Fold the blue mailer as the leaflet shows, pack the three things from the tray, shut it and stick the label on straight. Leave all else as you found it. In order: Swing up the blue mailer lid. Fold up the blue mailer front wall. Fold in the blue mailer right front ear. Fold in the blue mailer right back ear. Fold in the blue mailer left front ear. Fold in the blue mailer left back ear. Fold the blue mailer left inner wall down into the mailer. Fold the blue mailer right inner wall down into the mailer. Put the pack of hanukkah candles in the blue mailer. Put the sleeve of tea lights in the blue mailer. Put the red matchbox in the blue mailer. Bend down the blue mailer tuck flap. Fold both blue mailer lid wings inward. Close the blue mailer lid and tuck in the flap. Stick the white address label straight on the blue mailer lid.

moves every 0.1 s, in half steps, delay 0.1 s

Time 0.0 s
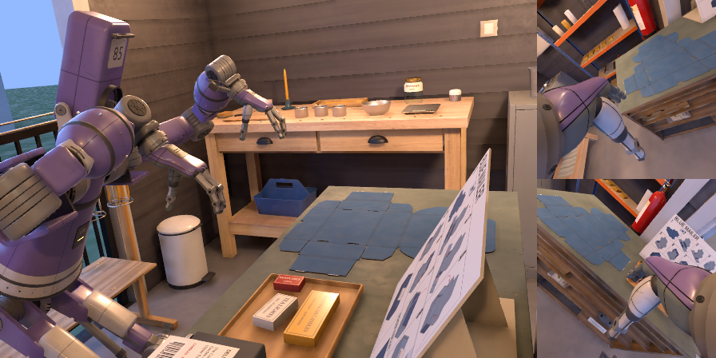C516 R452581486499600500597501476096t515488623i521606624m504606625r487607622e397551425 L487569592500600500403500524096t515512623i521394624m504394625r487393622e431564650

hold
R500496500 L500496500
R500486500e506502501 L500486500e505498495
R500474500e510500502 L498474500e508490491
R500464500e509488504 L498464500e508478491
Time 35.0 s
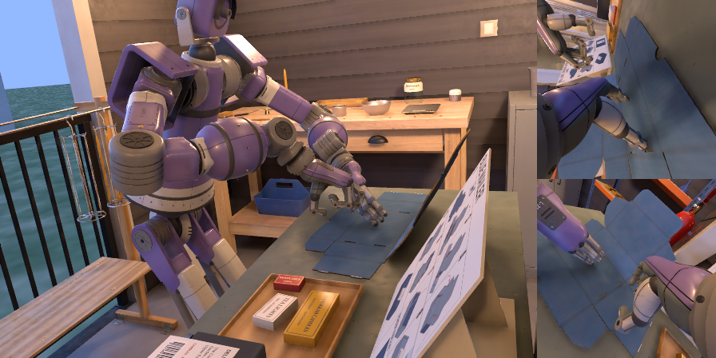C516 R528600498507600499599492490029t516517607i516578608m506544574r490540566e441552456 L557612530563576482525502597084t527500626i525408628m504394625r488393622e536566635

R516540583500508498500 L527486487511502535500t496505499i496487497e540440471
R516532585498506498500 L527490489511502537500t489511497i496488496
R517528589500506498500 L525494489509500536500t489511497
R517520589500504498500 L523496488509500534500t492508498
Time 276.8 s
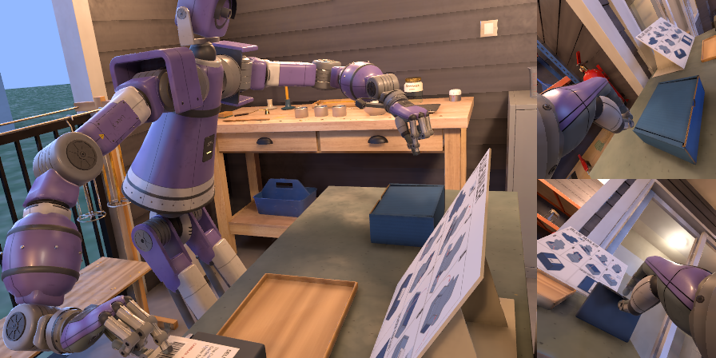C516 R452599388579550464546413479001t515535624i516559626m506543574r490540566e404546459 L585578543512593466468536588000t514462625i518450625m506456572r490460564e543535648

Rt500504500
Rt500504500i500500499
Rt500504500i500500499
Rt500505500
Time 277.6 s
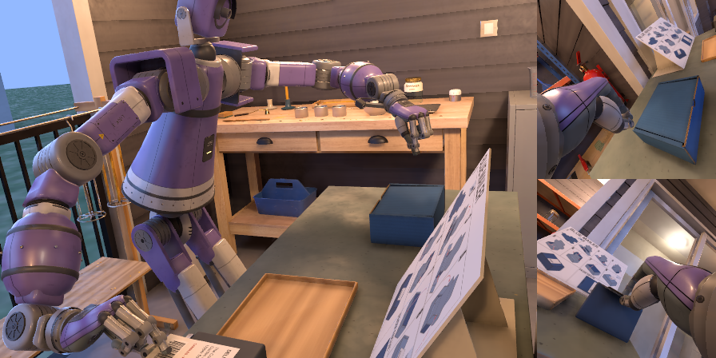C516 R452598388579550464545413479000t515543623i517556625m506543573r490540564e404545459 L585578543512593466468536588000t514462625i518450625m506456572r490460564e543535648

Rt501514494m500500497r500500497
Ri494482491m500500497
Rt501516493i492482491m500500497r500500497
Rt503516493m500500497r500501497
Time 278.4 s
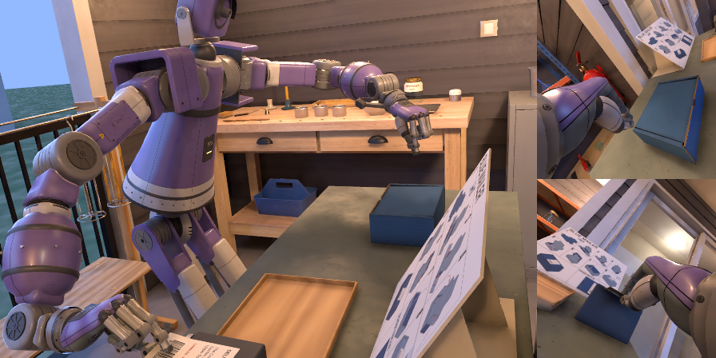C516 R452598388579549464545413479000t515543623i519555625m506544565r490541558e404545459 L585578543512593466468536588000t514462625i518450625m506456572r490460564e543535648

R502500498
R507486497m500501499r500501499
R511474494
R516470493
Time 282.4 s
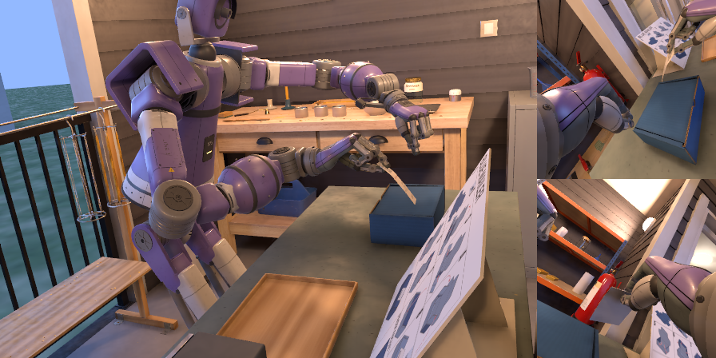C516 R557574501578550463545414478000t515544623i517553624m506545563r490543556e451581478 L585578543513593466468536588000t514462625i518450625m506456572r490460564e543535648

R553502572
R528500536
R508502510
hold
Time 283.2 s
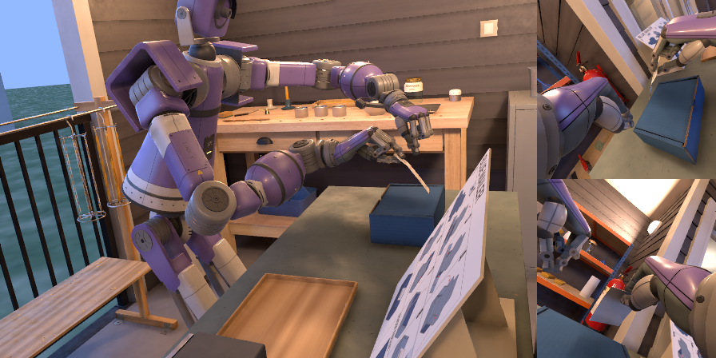C516 R566575513578550464545414478000t515544623i517553624m506545563r490543556e460584486 L585578543512593466468536588000t514462625i518450625m506456572r490460564e543535648

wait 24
Lt500497498
hold
Lt500496499m500500499r500500499
R500502500 L501500496t500495498i500500499m500500498r500499498
R500510502506506491500e502506511 L500506480i500500499m500500497r500499498
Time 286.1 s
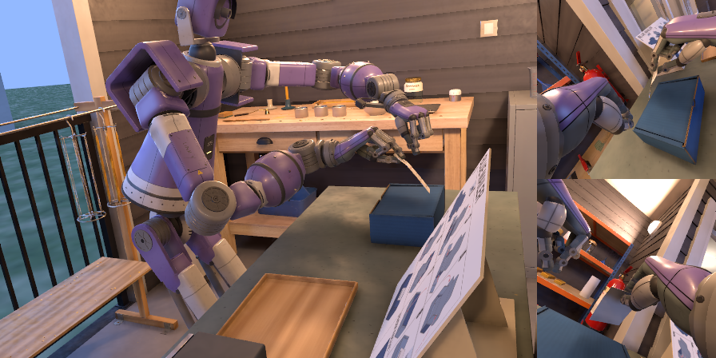C516 R566575513578550464545414478000t515544623i517553624m506545563r490543556e460584486 L585578543512593466468536588000t514462624i518451625m506456571r490459563e543535648

R498520502513510484500 L498510459i500499499r500499498
R500526502518512481500 L498514449m500500498r500500498
R500528500518514481500 L498512447i500499500
R500528502515512485500 L498512449
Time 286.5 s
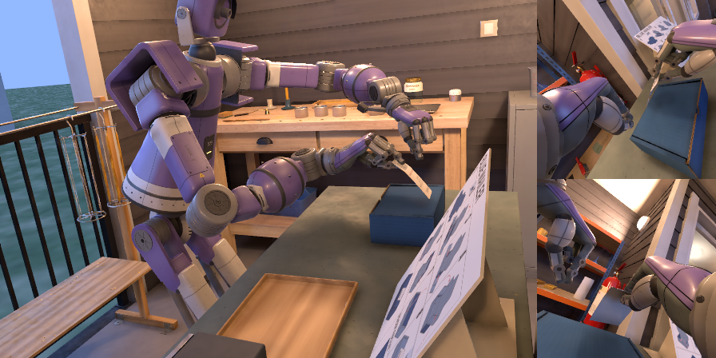C516 R566579513581545462532412465000t515544623i517553624m506545563r490543556e460587492 L585581533512593466468536588000t514462623i518451625m506456569r490459561e546537640

R497528504510508490500 L496512448
R495526503505504495500 L496512448e511504453
R493524503 L496514450
R489524504 L494516450500500500500t500496499i500498500
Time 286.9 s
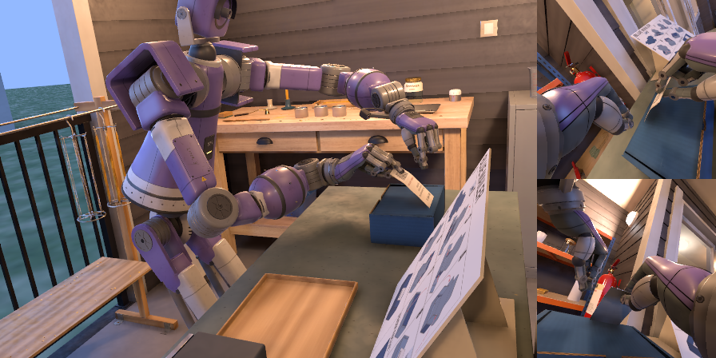C516 R565585514582542461526412460000t515544623i517553624m506545563r490543556e459590496 L584584522512593466468536588000t514462623i518451625m506456569r490459561e548539630

R487526506 L489518451i500498500
R484530507 L487520453i500498500
R486532507 L484522456i500498500
R489530506 L482524456i500498500
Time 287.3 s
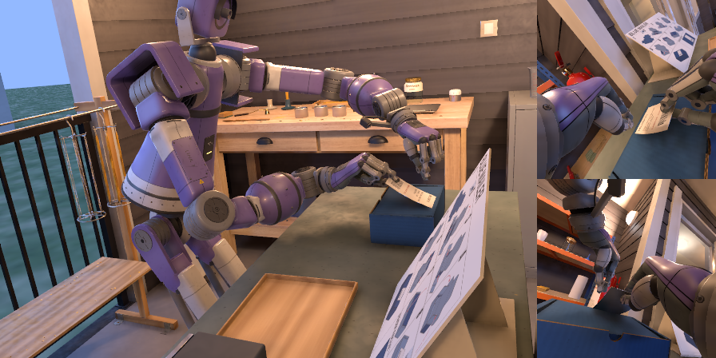C516 R562591515582542461526412460000t515544623i517553624m506545563r490543556e456592497 L582588512512593467468536588000t514462624i518451625m506456569r490459561e548543621

R493522503 L481524462i500498500
R496512501 L489516475i500498500
L496506491i500498500
Li500498500
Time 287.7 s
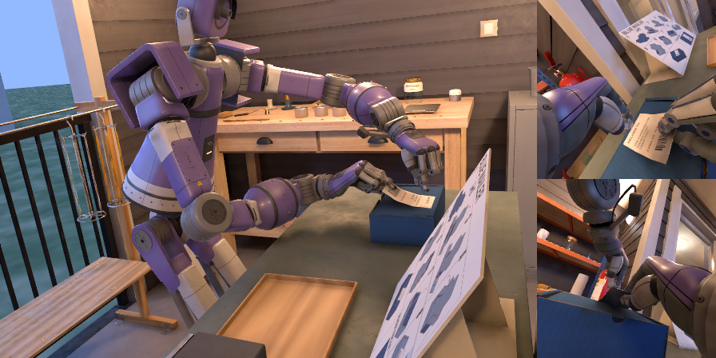C516 R561594515582542461526412460000t515544623i517553624m506545563r490543556e455592498 L579591507512593467468536588000t514462624i518451625m506456569r490459561e548546616

Li500498500
L500502500i500498500
L500516500i500498500
L500530500i500498500
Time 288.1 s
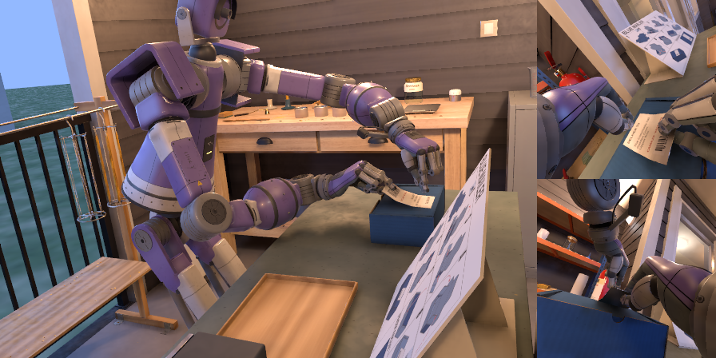C516 R561594515582542461527412460000t515544623i517553624m506545563r490543556e455592498 L579592507512593466468536588000t514462624i518451625m506456569r490459561e547546616

L500530500i500498500
L500522500i500498500
L500518500i500498500
L500520500t501494498i501501499
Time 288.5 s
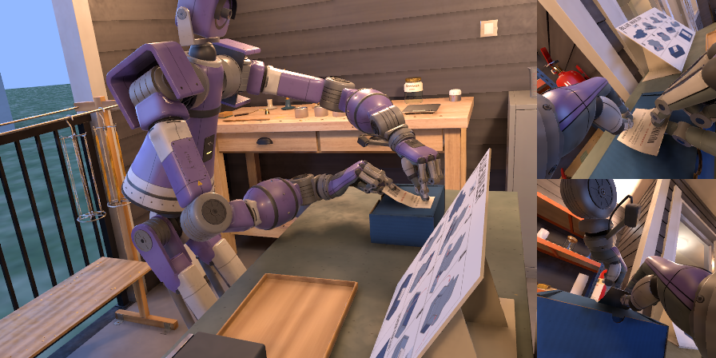C516 R561594515582542461527412460000t515544623i517553624m506545563r490543556e455592498 L579596507512593466468536587000t514460623i519450625m506456569r490459561e547549616

L500520500502500500500t501488495i502509495m500500499r500500499
Lt502484492i502515491m500500497r500499498
Lt502486493r500499497
Li502515492m500500497
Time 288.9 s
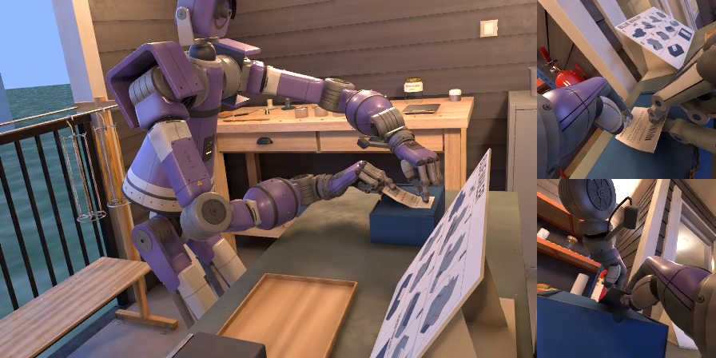C516 R561594515582542461527412460000t515544623i517553624m506545563r490543556e455592498 L579598507512593466468536588000t512454620i517448624m506456566r490458559e546549615

Rt507510496i502488495 Lt503497499i504507498m500500497r500499497
Rt502503499i500496499 Lt502512504i501496502m500500509r500502508
Rt500499500i500501500 Lt503510504i501497502
Rt500499500i500501500 Li499499501
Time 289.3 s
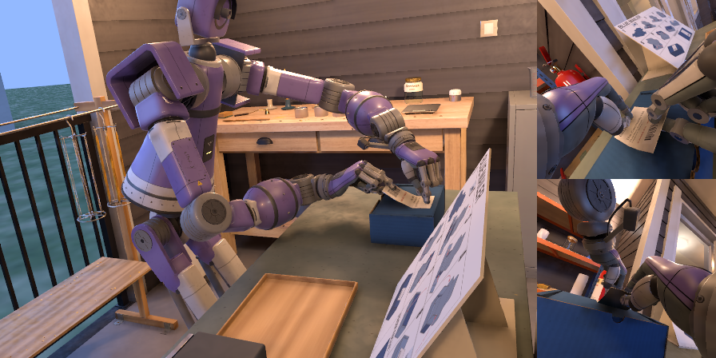C516 R561594515582542461527412460000t515543623i517554625m506545563r490543556e455592498 L579598507512593466468536588000t512455620i518445626m506457572r490460564e546549615

R500500500t500498500i500502500 Li499502500
Rt501498500i500502500 Lt502508504i500503499
Rt501496500i499504500 Lt502512504i500503499
Rt501496500i499502500 L500510502t503504501i501511496m500500499r500500499
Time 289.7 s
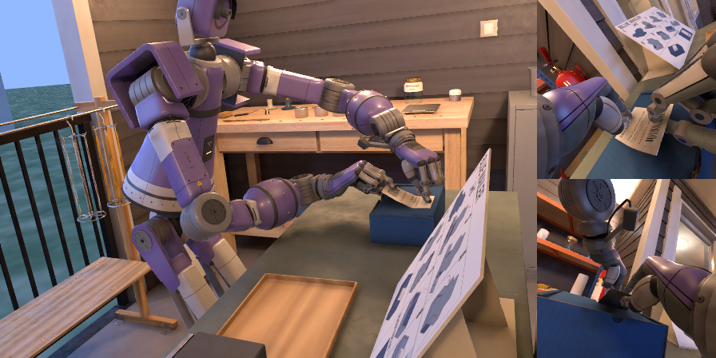C516 R561594515582542461527412460000t514540623i517557625m506545563r490543556e455592498 L579597507512593466468536587000t513456621i518447626m506456574r490460566e546549615

R493500505t501496500 Lt503496498i502517493m500500497r500500497
R482502511e491500496 Lt504491496i504520490
R471502515 Lt504489496i503517491m500500497r500500497
R466500516 Lt503493498i501513494m500500497r500500497
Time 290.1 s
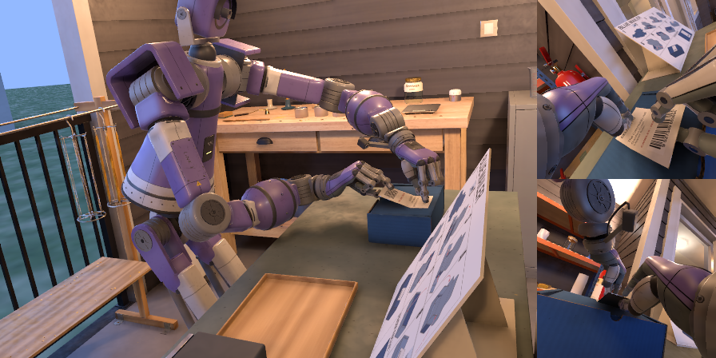C516 R558594517582542461527412460002t515534624i516558625m506545563r490543556e453593497 L579597507512593466468536588000t512457620i517451625m506456571r490460563e546549615

R467496512t501503499 Lt503503501i502504499m500500497
R466490508 Lt503507502i502500500m500500497r500499497
R462484497t500503499 Lt502508504i500497501m500500505r500500505
R456474487 Lt502508504i499498500
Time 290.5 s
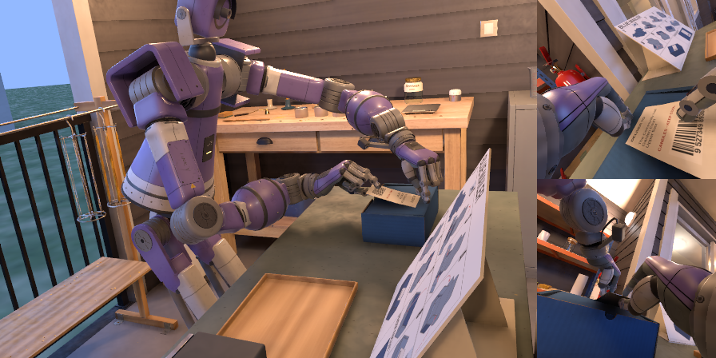C516 R550592518582543461527412460000t516537623i516558625m506545563r490543556e448593496 L579597507512593466468536588000t513457620i519448626m506456569r490460561e546549615

R451466482 Li499500500m500500505
R447464479 Lt501506504
R460472484e473488472 Lt502506504
R479486492 Lt502505503i500502499
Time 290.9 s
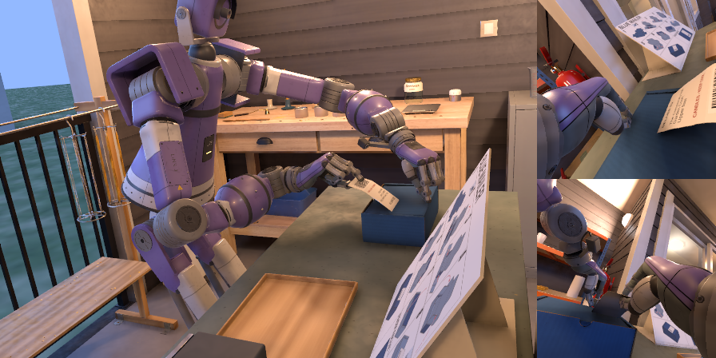C516 R540586515582543461527412460000t516538622i516558625m506545563r490543556e440591490 L579597507512593466468536588000t513456622i517446626m506456574r490460566e546549615

Rt499500501 Lt502504502
Lt502503502i499503499
hold
R502500498
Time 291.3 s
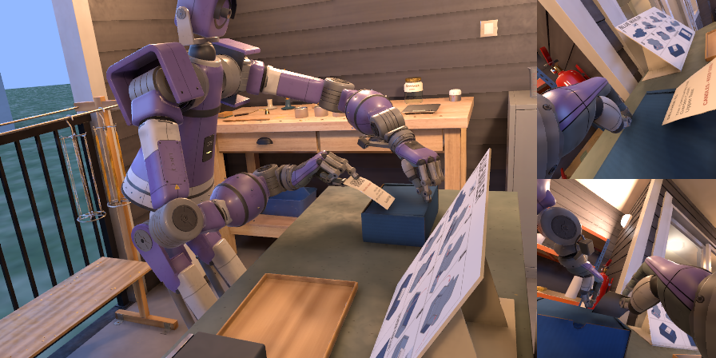C516 R539585515582542461527412460000t515538623i516558625m506545563r490543556e440591489 L579597507512593466468536588000t513455622i516445626m506456574r490460566e546549615

Lt502503502
R505500497
Lt503500500i502510497m500500499
Lt503493496i503517493m500500497r500500497
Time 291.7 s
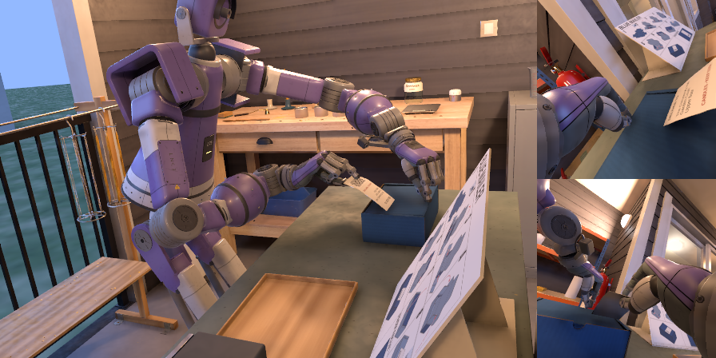C516 R540585514582542461527412460000t515538623i516558625m506545563r490543556e440591489 L579597507512593466468536588000t513455622i516446626m506456574r490460566e546549615

Lt504488493i505523490
Lt504488494i505521491m500500497r500500497
Rt501497501i500500501m500499511r500497510 Lt503496498i503511496m500500497r500500497
Rt500497501i500498501 Lt503504501i502502499m500500497
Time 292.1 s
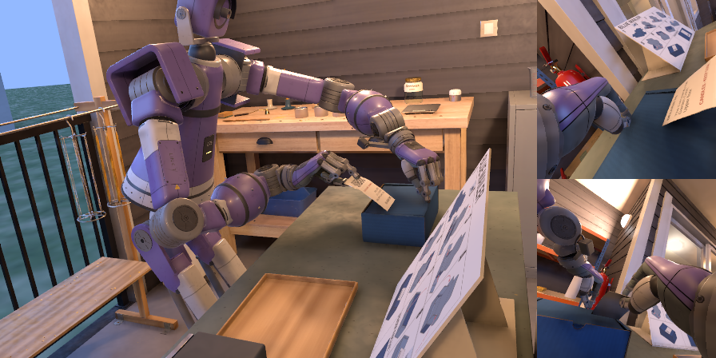C516 R540585514582542461527412460000t515538623i516558625m507544565r490542558e440591489 L579597507512593466468536588000t512455621i517448626m506456570r490460562e546549615

Rt500497501i500496500 Lt503505501i502502500m500500497r500500497
Ri501494500 Lt502502500i501505498m500500497r500499498
Ri501495500m500500501 Lt502495498i502513495
Rt500504499i500497498m499500500 Lt503489495i503518491m500500498r500499499
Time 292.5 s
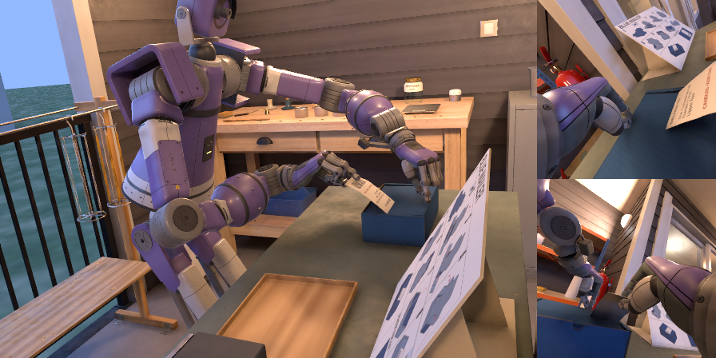C516 R540585514582542461527412460000t515535624i517553626m506543574r490540566e440591489 L579597507512593466468536588000t513456620i520449625m506456566r490459559e546549615

Rt501508498i501495497m500500497r500500497 Lt503489496i501517492m500499498r500499498
Lt504488496m500499498
Rm500500497r500500497 Li504517493m500499498r500499498
Rt500504499i500496499m500500497r500500497
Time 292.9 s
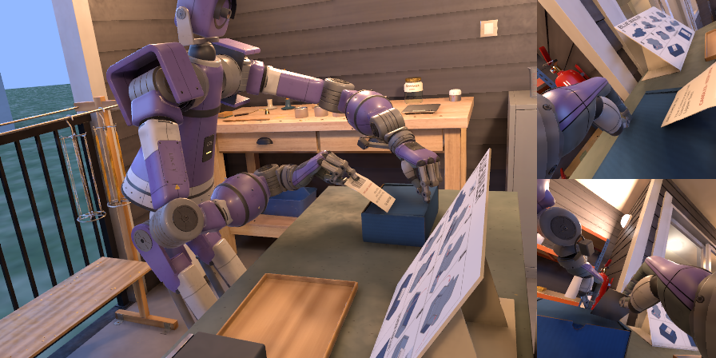C516 R540585514582542461527412460000t515539624i517551624m506544571r490540563e440591489 L579598507512593466468536588000t511455620i517450625m506455564r490458557e546549615

Ri500495499m500500497 Lt506488497i504518492r500499499
Rm500500497r500501497 Lt504506504i500499500m500502511r500502510
Rm500500497
Rt501505499i501495498 Lt504504503
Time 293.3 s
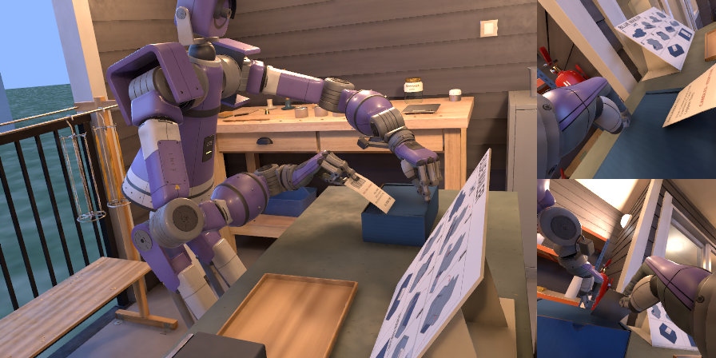C516 R540585514582542461527412460000t515538624i517551625m506544567r490541559e440591489 L579597507512593466468536588000t511455621i516447626m506457572r490460564e546549615

Rm500501498r500501499 Lt504503503
R500502500t501506498r500501499
Rr500501499 Lt503502502i500504499
Rr500501499 Lt504499500i502510497m500500499r500500499
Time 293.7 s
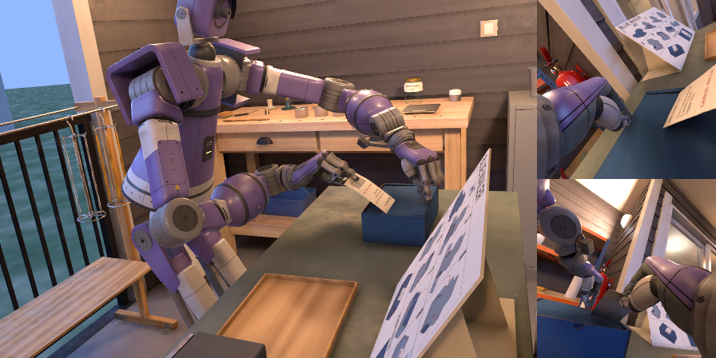C516 R540585514582542461527412460000t515539624i517551625m506545565r490542558e440591489 L579597507512593466468536588000t512454622i516445626m506457574r490459566e546549615

Lt505492497i503519493m500500497r500500497
Rm500500499 Lt505487494i504523490
Lm500500497r500500497
R502500498 L502510500t505497498i503512496m500500497r500500497
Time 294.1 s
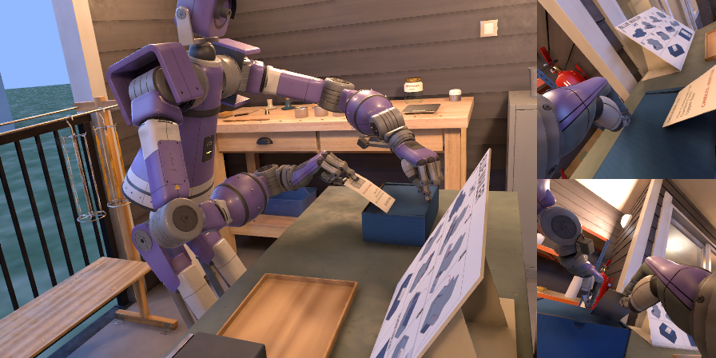C516 R540585514582542461527412460000t515539624i517550625m506545564r490543557e440591489 L579597507512593466468536588000t510453621i517448626m506457571r490459563e546549615

R509486498 L502488500t504505501i501503499m500500497r500500497
R517470497 L503464505m500500497r500500497e509474508
R527462499 L507450518i500502499m500500497r500499498
R532468502 L511456537m500499499
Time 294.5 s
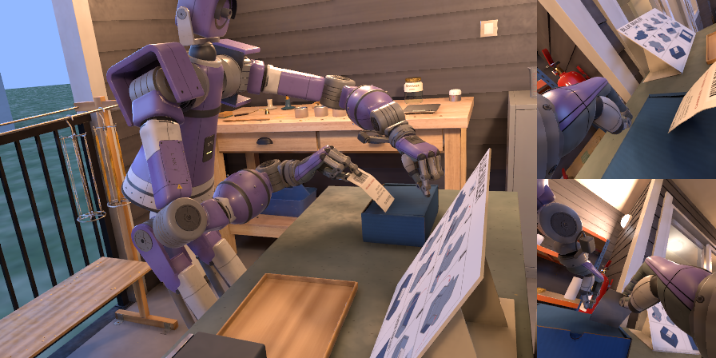C516 R543580514582542461527412460000t515539624i517550625m506545564r490543557e443591489 L580591508512593467468536588000t512458622i518449625m506457567r490459559e548545617

R544478507 L518464554500502500500r500499500
R551490508 L522470565i500502500r500500501
R560496508 L523474570t502501500m500500501
R562496508 L523474570500502500500
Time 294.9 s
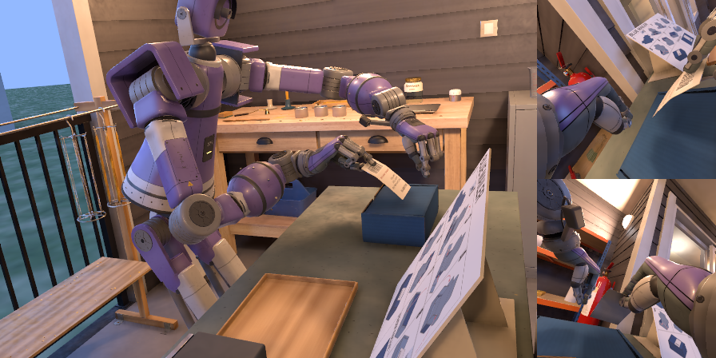C516 R553577515582542461527412460000t515539624i517550625m506545564r490543557e452591493 L584585521512593467468536588000t512458622i518448626m506456567r490459560e548540629

R544498507e536494511 L515482546t502500500
R516498503
L500500500
hold
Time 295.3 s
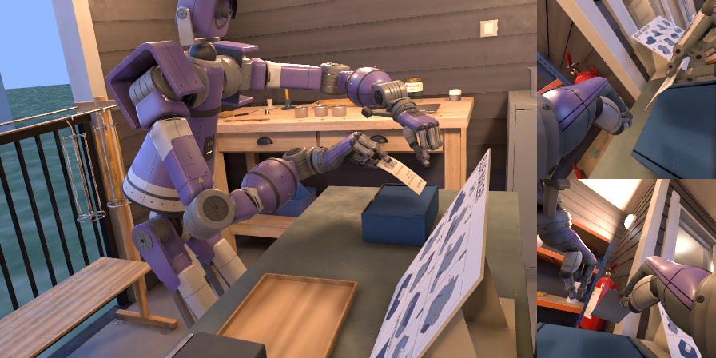C516 R559577516582542461527412460000t515539624i517550625m506545564r490543557e457590495 L586582527512593466469536588000t512459622i518449626m506456568r490459560e547538634

hold
hold
hold
hold
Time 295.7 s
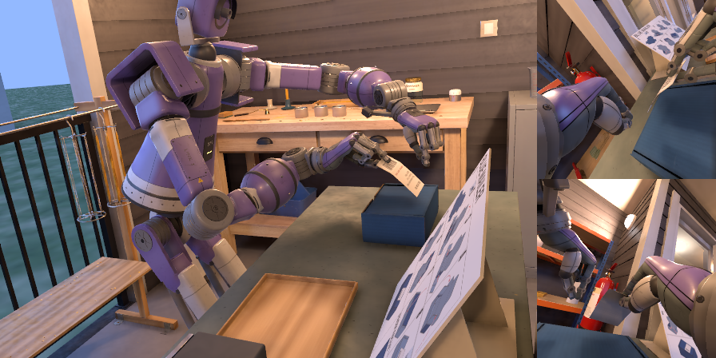C516 R559577516582543461527412460000t515539624i517550625m506545564r490543557e457590495 L586582527512593466469536588000t512459622i518449626m506456568r490459560e547538634

R500500502
hold
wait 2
Lt503501500i500497501m500500501
Lt524489496i498474503m500501514r500501505
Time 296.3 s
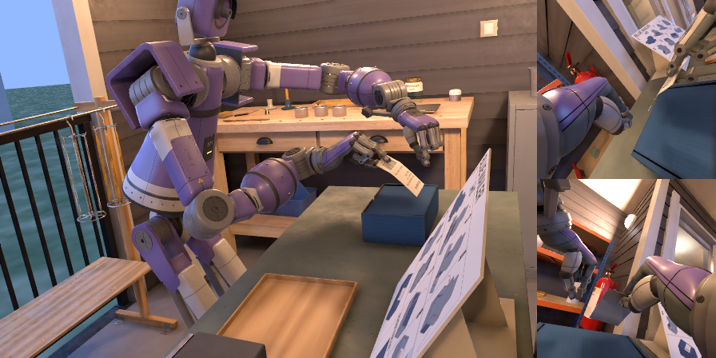C516 R559577516582543461527412460000t515539624i517550625m506545564r490543557e457590495 L586582527512593466469536588000t512459622i518449626m506456568r490459560e547538634

Lt542476486i501440496m498484544r500500528
Lt544462472i507421476m497435554r496467557
Lt525456462i510436470m498393517r493412543
Lt502461464i508468478m500410488r493398504
